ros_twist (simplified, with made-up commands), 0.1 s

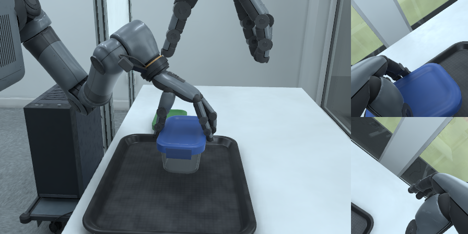R 578 -244 1062, 0 0 -100, 100 0 0, 96, tips 17 -13 122, 29 106 123, 6 107 125, -18 107 121. L 531 -24 842, 3 -14 -99, -100 6 -4, 96, tips 16 9 123, 29 -104 124, 6 -101 125, -18 -102 121. Camera 559 -717 1146, -6 93 -36, 100 7 0

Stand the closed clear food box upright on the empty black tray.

right_twist: {linear: {x: 0.000, y: 0.000, z: 0.000}, angular: {x: 0.00, y: 0.00, z: 0.00}}
right_gripper: {position: 0.096}
right_thumb: {thumb_x: 0.000, thumb_y: 0.000, thumb_z: 0.000}
right_index: {index_x: 0.000, index_y: 0.000, index_z: 0.000}
right_middle: {middle_x: 0.000, middle_y: 0.000, middle_z: 0.000}
right_ring: {ring_x: 0.000, ring_y: 0.000, ring_z: 0.000}
left_twist: {linear: {x: -0.019, y: -0.018, z: -0.097}, angular: {x: 0.00, y: 0.00, z: 0.00}}
left_gripper: {position: 0.081}
left_thumb: {thumb_x: 0.000, thumb_y: 0.000, thumb_z: 0.000}
left_index: {index_x: 0.000, index_y: 0.000, index_z: 0.000}
left_middle: {middle_x: 0.000, middle_y: 0.000, middle_z: 0.000}
left_ring: {ring_x: 0.000, ring_y: 0.000, ring_z: 0.000}
